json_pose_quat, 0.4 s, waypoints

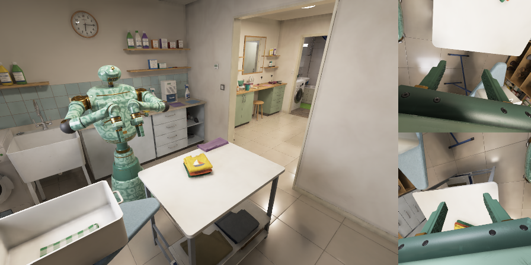R 501 -102 1118, 35 -1 -94, -94 0 -35, 70. L 500 31 1118, 35 -1 -94, 94 1 35, 70. Base. Camera 1687 -351 1637, -73 55 -40, 61 79 -2
{"right": {"position": [0.501, -0.102, 1.118], "rotation": [0.122, -0.696, 0.696, -0.128], "gripper": 0.070}, "left": {"position": [0.500, 0.031, 1.118], "rotation": [0.131, 0.694, 0.698, 0.121], "gripper": 0.070}, "base": [0.000, 0.000, 0.000]}

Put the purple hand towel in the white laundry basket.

{"right": {"position": [0.501, -0.101, 1.118], "rotation": [0.122, -0.696, 0.696, -0.129]}, "left": {"position": [0.500, 0.032, 1.118], "rotation": [0.131, 0.694, 0.698, 0.120]}, "base": [0.000, 0.089, 0.001]}
